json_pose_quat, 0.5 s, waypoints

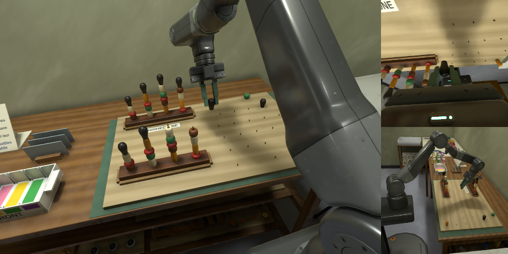R 587 44 163, -50 5 -87, -9 -100 0, 24. Base. Camera 16 243 533, 77 -16 -61, -27 -96 -9
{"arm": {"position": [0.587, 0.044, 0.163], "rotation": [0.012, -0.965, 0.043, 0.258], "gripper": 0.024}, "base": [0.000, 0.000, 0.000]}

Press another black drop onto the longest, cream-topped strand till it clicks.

{"arm": {"position": [0.528, 0.164, 0.210], "rotation": [0.014, -0.965, 0.043, 0.260], "gripper": 0.015}}
